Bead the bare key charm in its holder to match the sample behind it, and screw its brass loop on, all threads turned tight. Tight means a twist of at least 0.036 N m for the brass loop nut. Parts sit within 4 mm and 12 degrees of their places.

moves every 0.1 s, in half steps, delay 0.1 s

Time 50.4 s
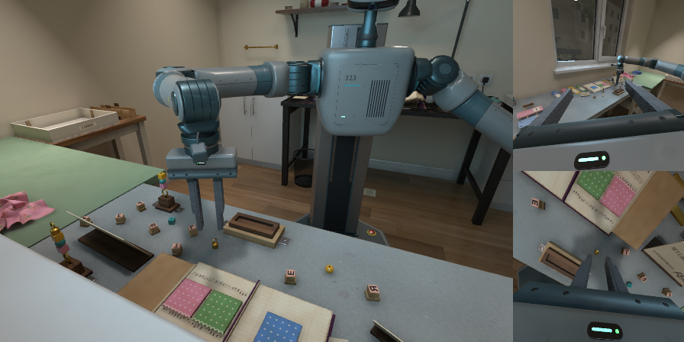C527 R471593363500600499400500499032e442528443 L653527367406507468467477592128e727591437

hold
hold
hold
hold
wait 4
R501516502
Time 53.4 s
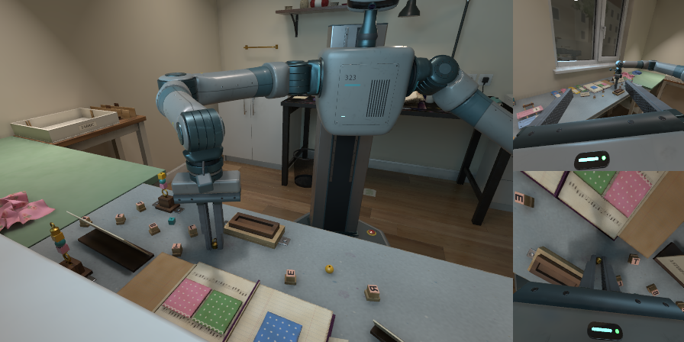C527 R472604362500600500400500499013e443532442 L653527367406507468467478592128e727591437

R495414507498518501500
R488404515500530500500
R478406527500538500500e491462518
R467420537500544500500e484468530
R458438546501544502500e480476539
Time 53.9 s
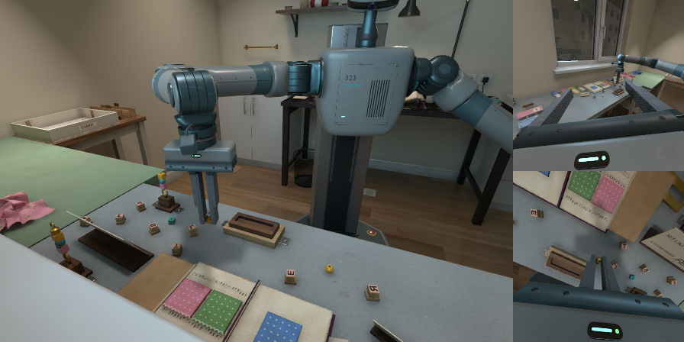C527 R470587365500600500401500517013e442527444 L653527367406507468467478592128e727591437

R454450550500544500500e476486546
R451466554502544499500e477488548
R450472557502544499500e476498550
R448478557500544500500e477496552
R448480557500544500500e478500554
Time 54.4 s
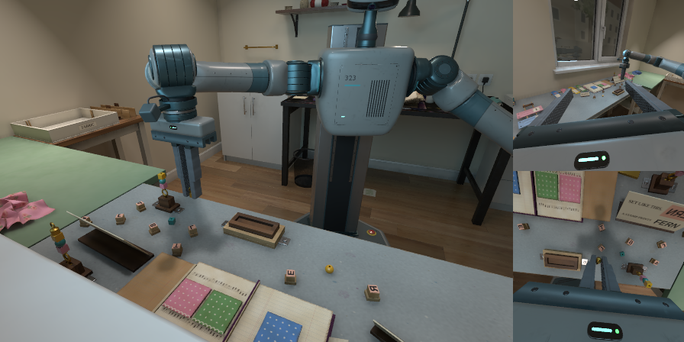C527 R460578376500600500413500549013e436523455 L653527367406507468467478592128e727591437

R448482557500544500500
R448482557500544500500
R446480561500544500500
R442480563503544501500
R441480566503542501500
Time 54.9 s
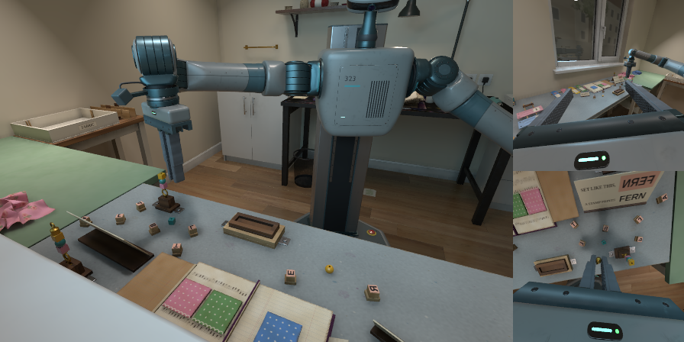C527 R448574388500600499434501575013e431523469 L653527367406507468467478592128e727591436

R443480565501538502500
R448482557500530500500
R457484549500522500500
R467488537
R476490528501506502500
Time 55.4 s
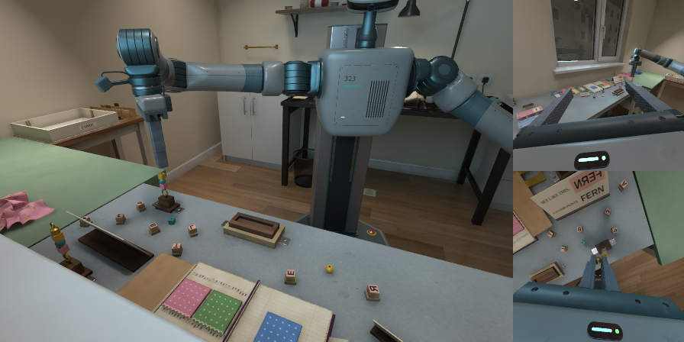C527 R436570401500600500454500589013e428525482 L653527367406507468467478592128e727591436

hold
hold
hold
R501498502
hold
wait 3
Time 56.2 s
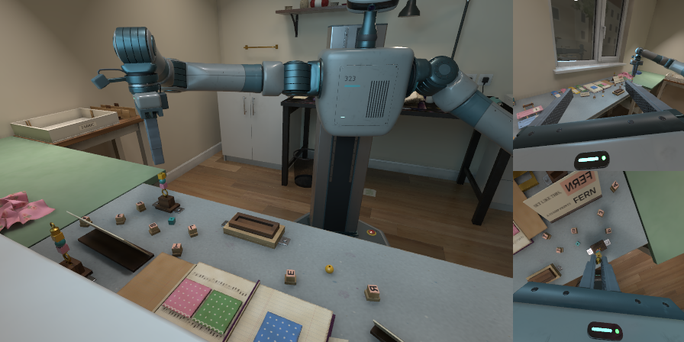C527 R434570403500600500455500589013e428526484 L653527367406507468467478592128e727591436

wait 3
R501500502
R502504504
R502510504
R502512504
R502512504
R502512504
R501512502
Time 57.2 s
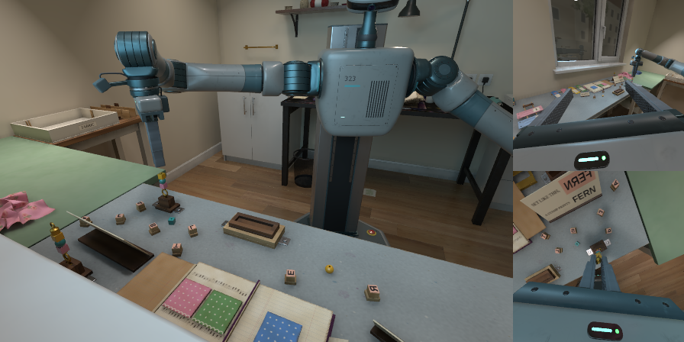C527 R434572403499600500455500589013e428526485 L653527367406507468467478592128e727591436

R501512502
R501512502
R501512502
R501512502
R501510502
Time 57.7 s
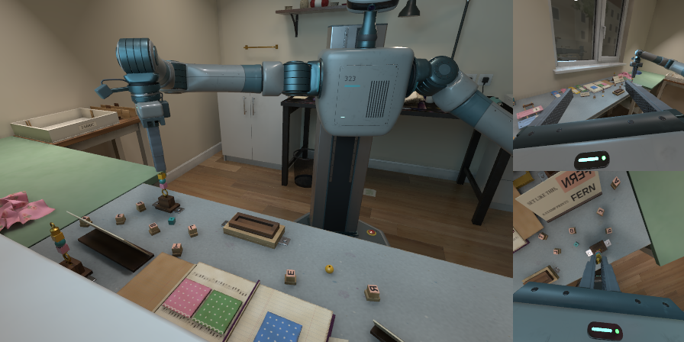C527 R434575403499600500455500589013e427527486 L653527367406507468467478592128e727591436

R501510502
R501512502
R501512502
R501498502
hold
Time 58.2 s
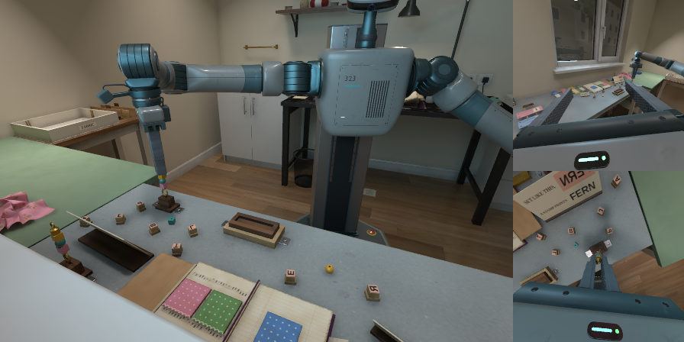C527 R434577403499600500455500589013e427528486 L653527367406507468467478592128e727591436

hold
hold
hold
hold
R501498502500508500500
R501498502500546500500
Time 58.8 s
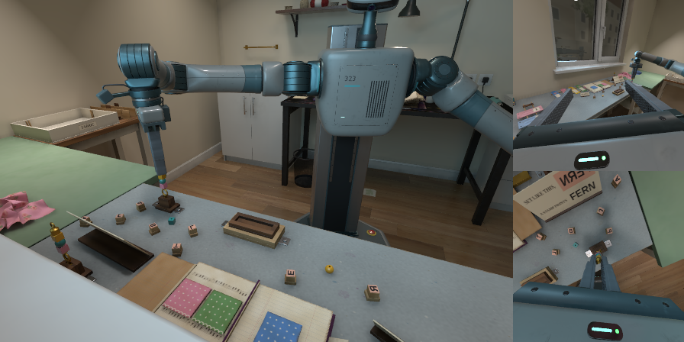C527 R434577403500600500456500590013e427528486 L653527367406507468467478592128e727591436

R501498502500590500500
R501498502500622500500
R502498504500632500500
R502498504500636500500
R502498504500636500500
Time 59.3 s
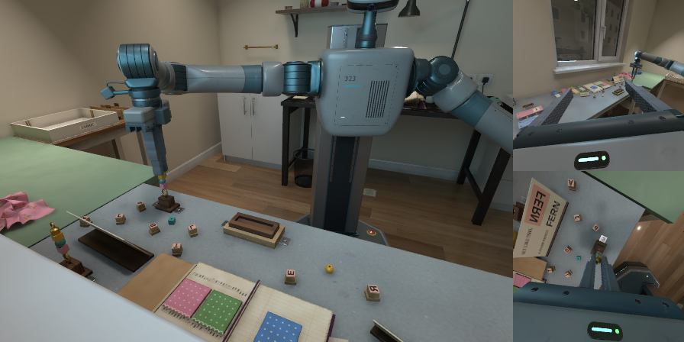C527 R434577403500600500527500596013e427528486 L653527367406507468467478592128e727591436

R501498502502638499500e502496495
R501498502502638499500
R501498502502638499500
R502498504500636500500
R504498503500636500500
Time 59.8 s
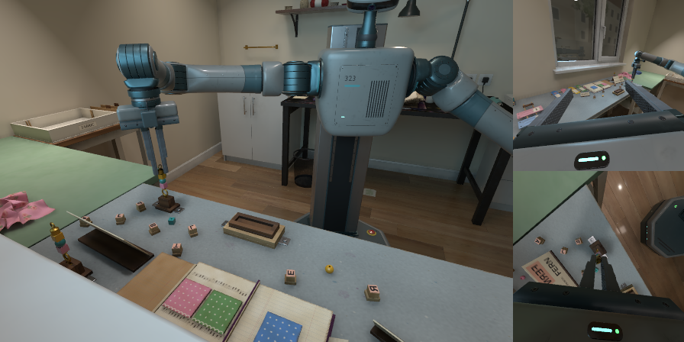C527 R434577403500600500597500526013e427528486 L653527367406507468467478592128e727591436

R504498503500636500500
R503498501502638499500e502496499
R501498502502638499500
R501498502500638500500
R501498502500636500500
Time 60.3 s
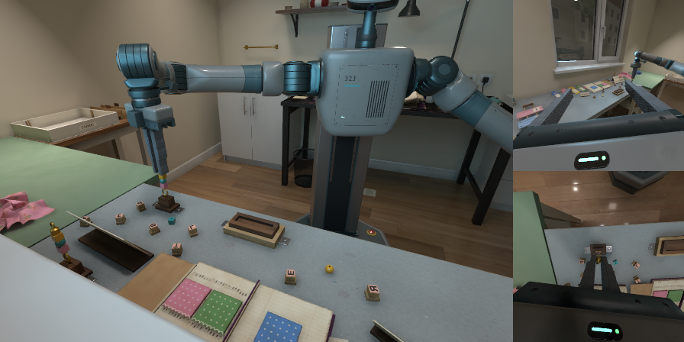C527 R434577403500600500572500430013e427528486 L653527367406507468467478592128e727591436

R501498502500636500500
R501498502500636500500
R501498502500638500500e502494499
R501498502501638502500
R502498504500638500500
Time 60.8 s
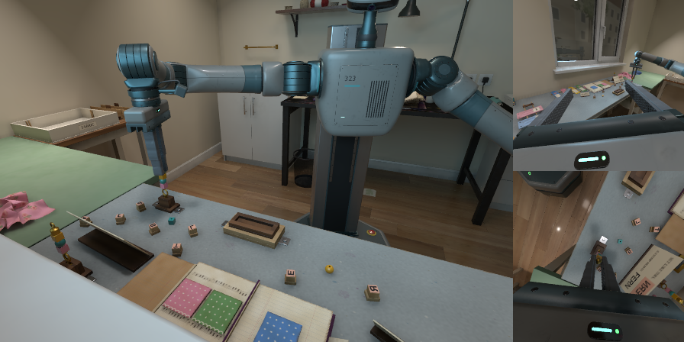C527 R434577403500600500477500403013e427528486 L653527367406507468467478592128e727591436

R502498504500630500500
R502498504500590500500
R501498502502546499500
hold
hold
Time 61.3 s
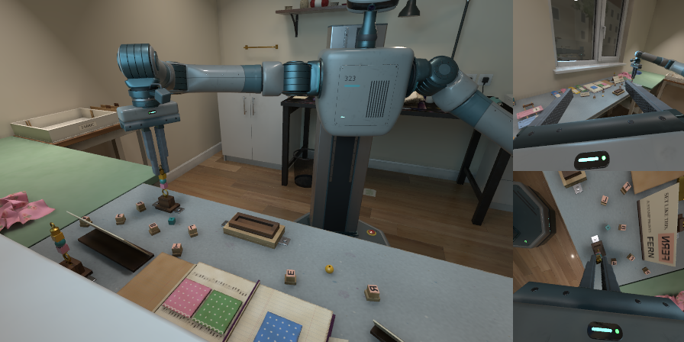C527 R434577403500600500419500441013e427528487 L653527367406507468467478592128e727591436

hold
R502498504500502500510
R502498504500502500508
hold
hold
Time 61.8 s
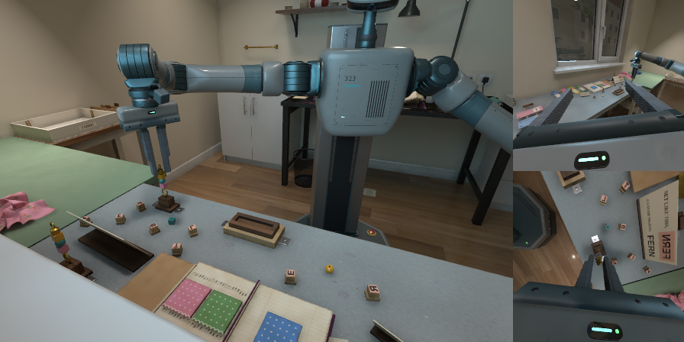C527 R434577404500600500418500442021e427528486 L653527367406507468467478592128e727591436

R501496502500492500500
R501496502500454500500
R501498502498412501500
R501498502498382501500
R501498502500372500500
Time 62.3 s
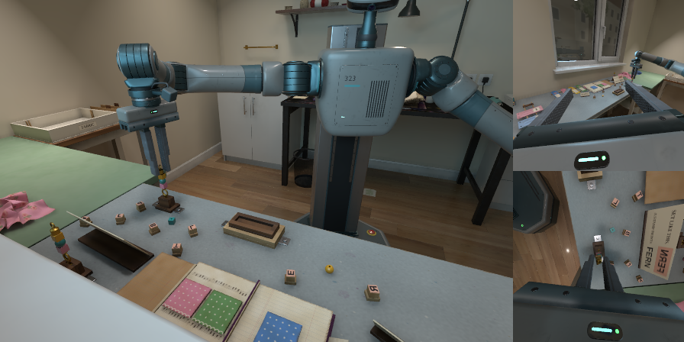C527 R434577404500600500449500414021e427528487 L653527367406507468467478592128e727591436

R501498502500368500500e502496495
R501498502500368500500
R501498502500366500500
R501498502500366500500
R501498502500368500500
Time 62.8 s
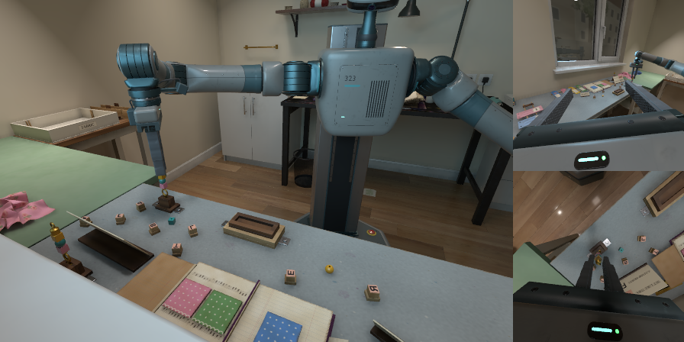C527 R434577404500600500535500406021e427528487 L653527367406507468467478592128e727591436

R501498502500368500500
R501498502500368500500e502496499
R501498502500368500500
R501496502500368500500
R501498502500366500500
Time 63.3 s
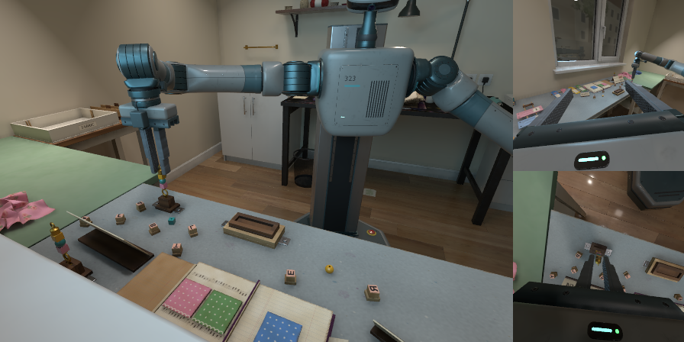C527 R434577404500600500598500479021e427528486 L653527367406507468467478592128e727591436

R501498502500366500500
R501498502498368501500
R503496501498368501500
R501498502500368500500e502496499
R501498502500368500500
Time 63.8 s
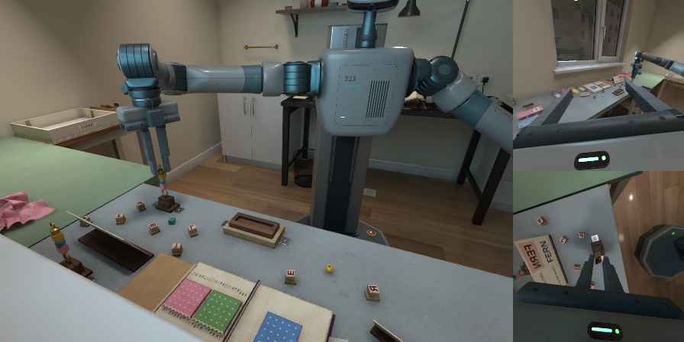C527 R434577404500600500570500571021e427528486 L653527367406507468467478592128e727591436

R500498500500368500500
R501498502500366500500
R501498502500366500500
R501498502500368500500
R501498502498368501500
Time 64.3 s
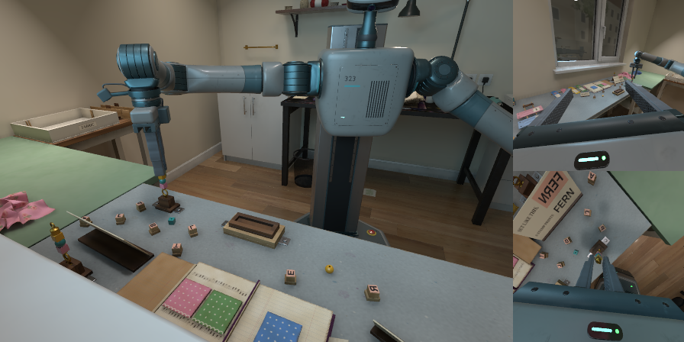C527 R434577404500600501478499597021e427528486 L653527367406507468467478592128e727591436

R501498502498368501500e502494499
R501498502500374500500
R501496502500412500500
R501498502500454500500
hold
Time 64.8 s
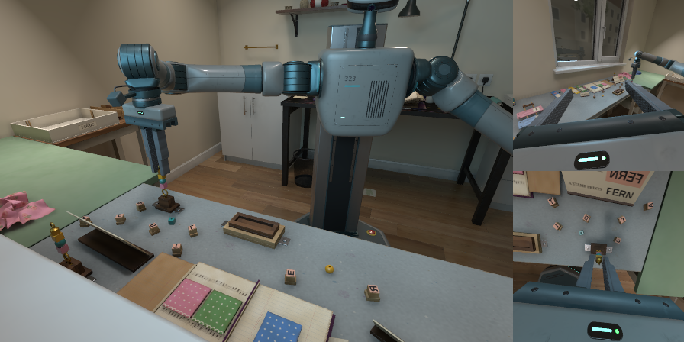C527 R434577403500600500411500546021e427528486 L653527367406507468467478592128e727591436

R501498502500498500494
hold
hold
R501498502500500500495
hold
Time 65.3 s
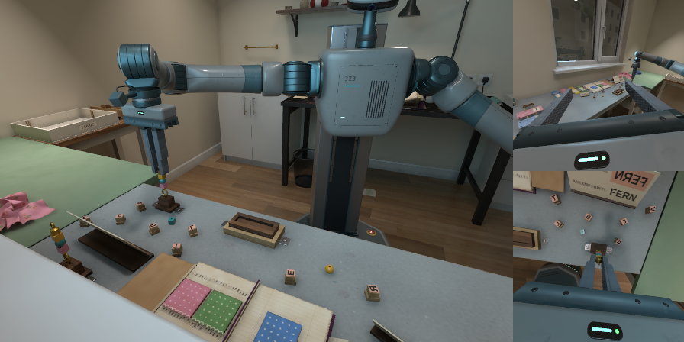C527 R434577403500600500410500544013e427528486 L653527367406507468467478592128e727591436

R501498502500500500496
hold
R501498502500500500496
R501498502500508500504
R501498502500544500500
R501498502500586500500
R501498502500618500500
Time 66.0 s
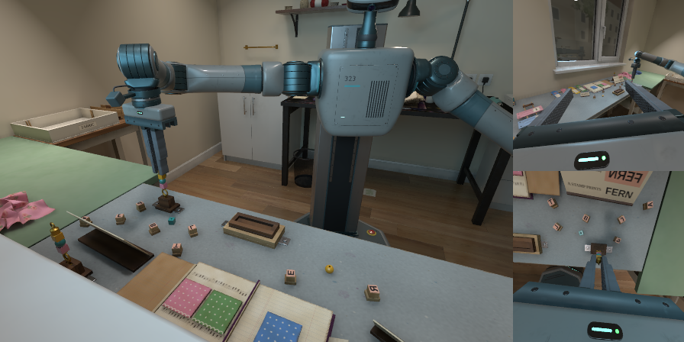C527 R434577403500600500417500556013e427528486 L653527367406507468467478592128e727591436

R502498504500630500500
R502498504500632500500
R501498502500632500500
R501498502500632500500e502496495
R501498502500632500500
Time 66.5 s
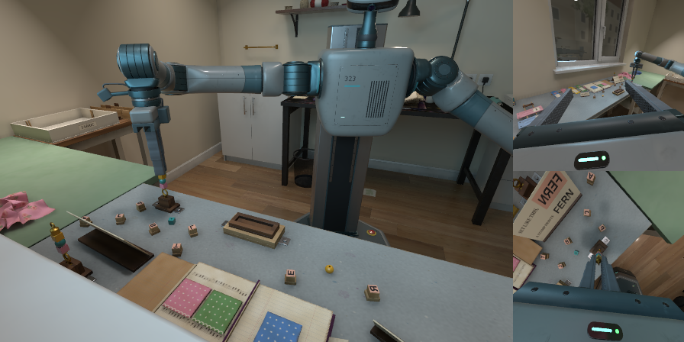C527 R434577403500600500499500600013e427529486 L653527367406507468467478592128e727591436

R501498502501632502500
R502498504500634500500
R502498504502634499500
R502498504502634499500
R501498502502632499500e502496495
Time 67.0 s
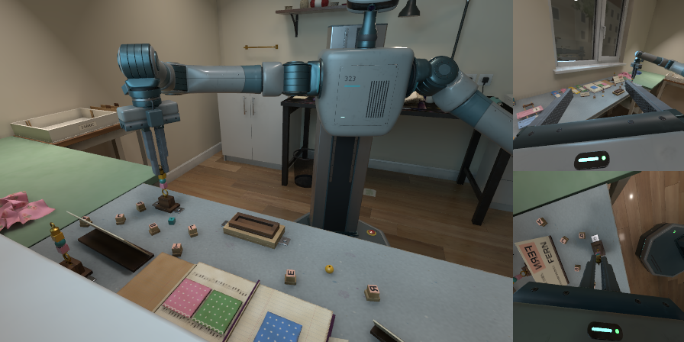C527 R434577404500600500584500554013e427528487 L653527367406507468467478592128e727591436

R503496501500632500500
R503496501500632500500
R501496502500632500500
R501498502500632500500
R501498502500632500500e502494499
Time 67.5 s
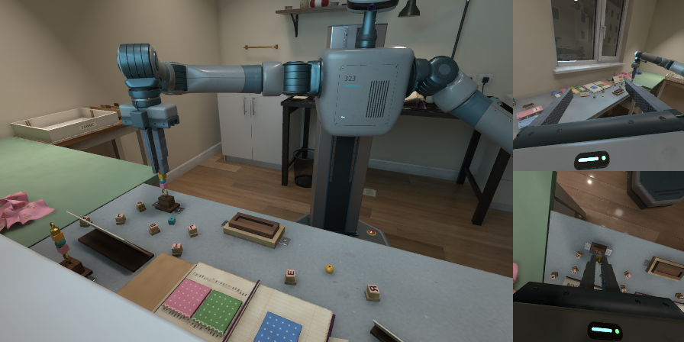C527 R434577403500600500591500459013e427528486 L653527367406507468467478592128e727591436

R501498502500632500500
R501498502500634500500
R501498502500634500500
R501498502500634500500
R502496504500632500500
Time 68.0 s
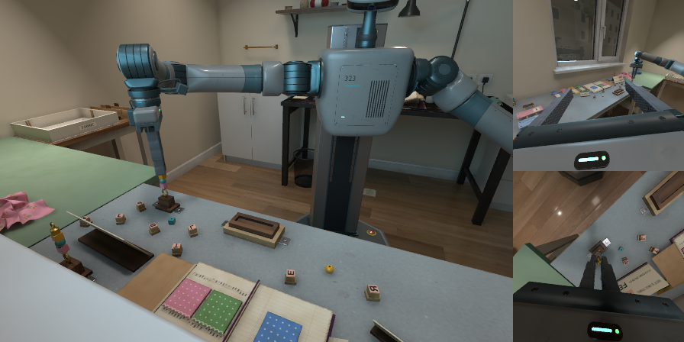C527 R434577403500600500514500401013e427528486 L653527367406507468467478592128e727591436

R502498504500632500500
R502498504500632500500
R501498502500626500500e503492496
R501498502500588500500
R501496502500546500500
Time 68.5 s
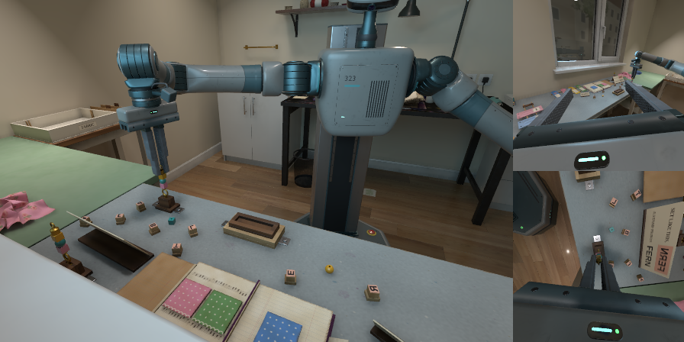C527 R434577403500600500426500433013e427528487 L653527367406507468467478592128e727591436

hold
hold
hold
R501498502500500500510
R501498502500500500508
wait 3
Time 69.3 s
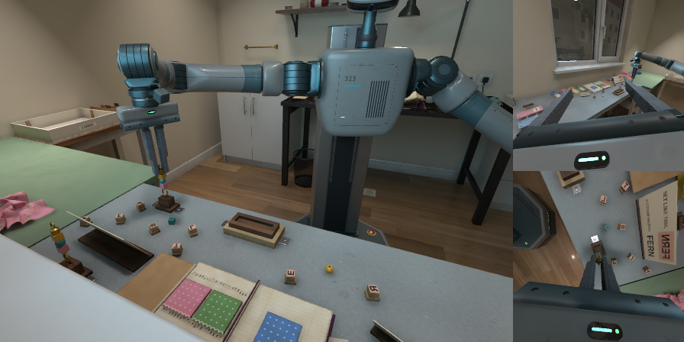C527 R434577403500600500418500442013e427527487 L653527367406507468467478592128e727591436

hold
R501498502500492500500
R501498502500454500500
R502498504500412500500
R501498502500382500500
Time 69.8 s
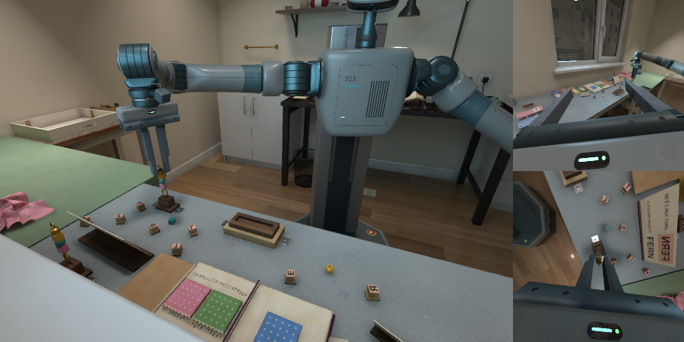C527 R434577403500600500423500436021e427527487 L653527367406507468467478592128e727591436

R501496502500372500500
R501498502500368500500
R503498501500368500500
R501498502500368500500
R501498502500368500500
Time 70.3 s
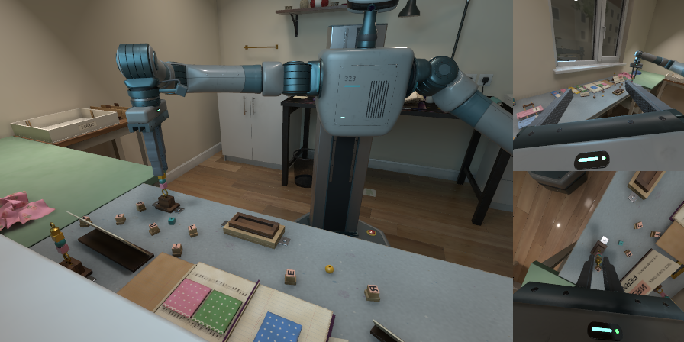C527 R434577403501600500506500400021e427528486 L653527367406507468467478592128e727591436

R501498502500366500500e502496495
R501498502498366501500
R501496502498368501500
R502498504500368500500
R501498502500368500500
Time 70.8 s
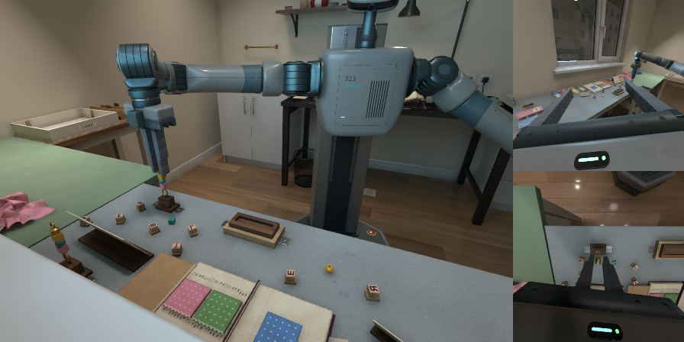C527 R434577403500600500587500451021e427528487 L653527367406507468467478592128e727591436

R501498502500368500500
R501498502500368500500e502496499
R501498502500366500500
R503498501498366501500
R501498502498368501500
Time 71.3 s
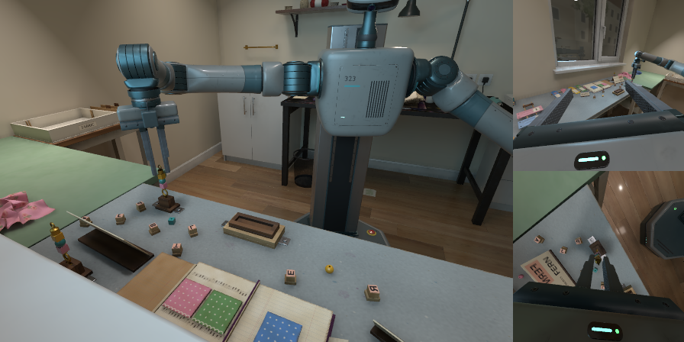C527 R434577404500600500588499547021e427528486 L653527367406507468467478592128e727591436

R501498502498368501500
R501498502500368500500
R501498502500368500500
R501498502500368500500e502494499
R501498502500368500500
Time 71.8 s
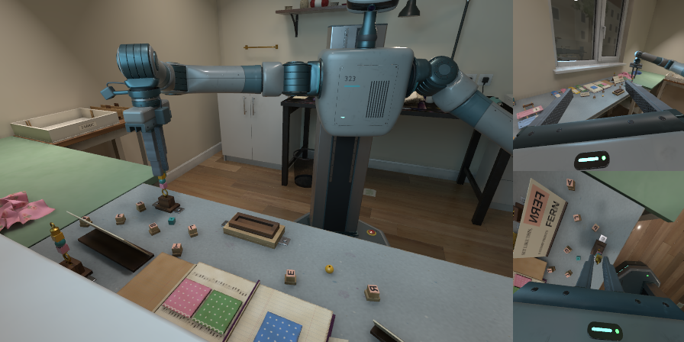C527 R434577403500600500498500600021e427528486 L653527367406507468467478592128e727591436

R501496502498366501500
R501498502498366501500
R501498502500374500500
R501498502500412500500
hold
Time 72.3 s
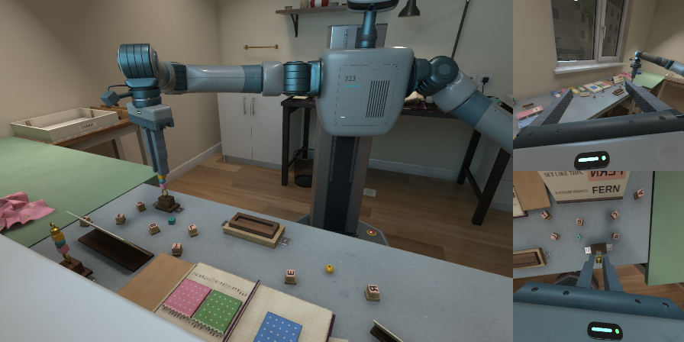C527 R434577404500600500421500561021e427528486 L653527367406507468467478592128e727591436

R501496502500486500500
R501498502500498500494
hold
R501498502500500500495
hold
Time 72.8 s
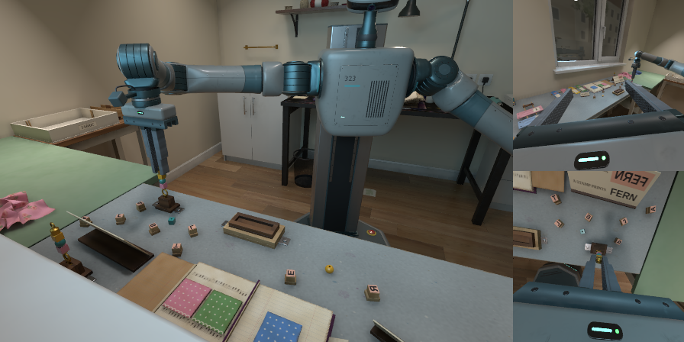C527 R434577403500600500410500544015e427528486 L653527367406507468467478592128e727591436

R501498502500508500500
R501498502500544500500
R501498502500588500495
R501498502500618500500
R501498502500630500500e502494499
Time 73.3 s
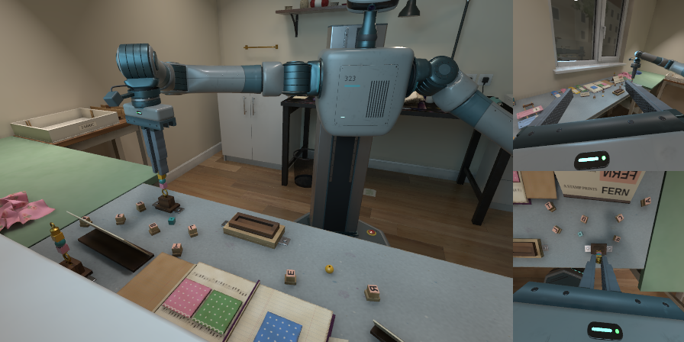C527 R434577403500600500422500563013e427528486 L653527367406507468467478592128e727591436

R502498504501632502500
R502498504501632502500
R502498504501632502500
R501498502500632500500
R501498502500632500500
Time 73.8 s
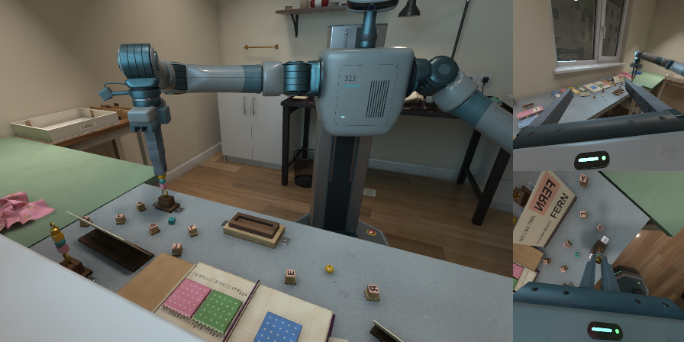C527 R434577403500600500509500600013e427528486 L653527367406507468467478592128e727591436

R501498502500632500500
R502498504502634499500
R502498504502634499500e502496495
R501498502500632500500
R501498502500632500500
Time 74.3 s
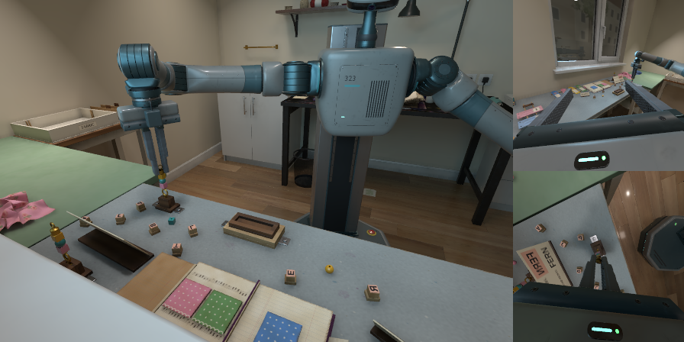C527 R434577404500600500589500545013e427528486 L653527367406507468467478592128e727591436

R501498502500632500500
R501498502500634500500
R501498502500632500500
R501498502500632500500e502496499
R501498502500632500500
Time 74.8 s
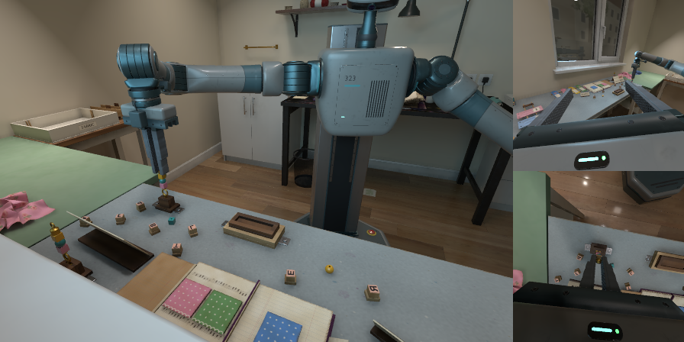C527 R434577403500600500586500450013e427528486 L653527367406507468467478592128e727591436

R501498502500634500500
R502498504500634500500
R502498504500632500500
R502498504500632500500
R501498502500632500500e502494499
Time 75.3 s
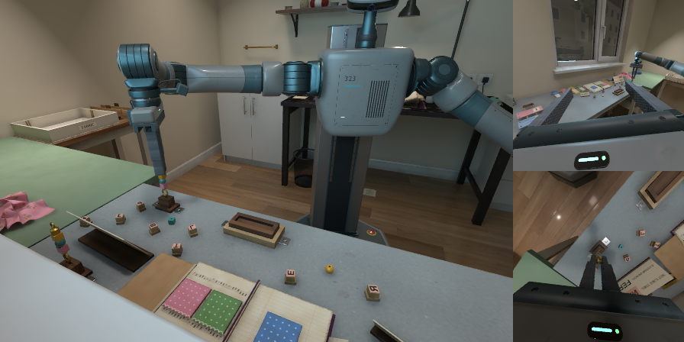C527 R434577403500600500504500400013e427528486 L653527367406507468467478592128e727591436

R501498502500632500500
R501498502500626500500
R501498502500588500500
R502498504500546500500
hold
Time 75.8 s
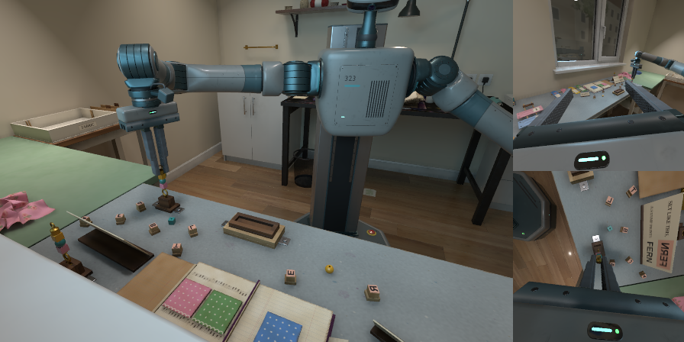C527 R434577403500600500422500437013e427528487 L653527367406507468467478592128e727591436

hold
hold
hold
R501496502500500500510
R501496502500500500508
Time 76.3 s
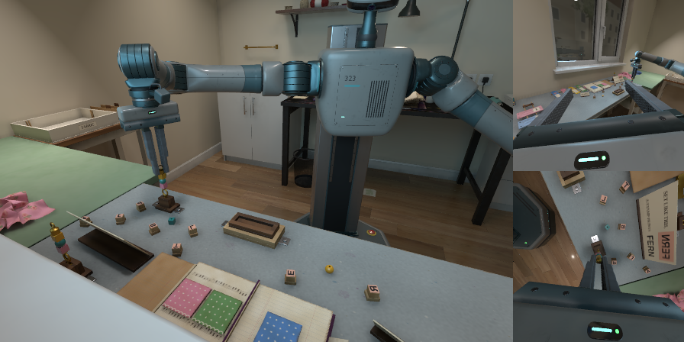C527 R434577403500600500419500442013e427528487 L653527367406507468467478592128e727591436

hold
hold
R503498501500492500500
R503498501500456500500
R501498502500414500500
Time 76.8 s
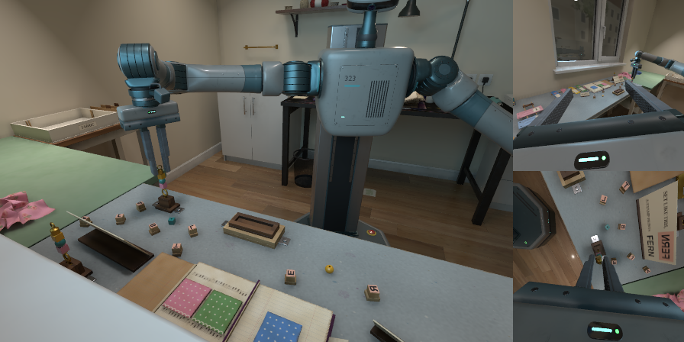C527 R434577403500600500419500441021e427528487 L653527367406507468467478592128e727591436

R501498502500382500500
R501498502500370500500
R501498502500368500500
R501498502500368500500e502498495
R501498502500368500500
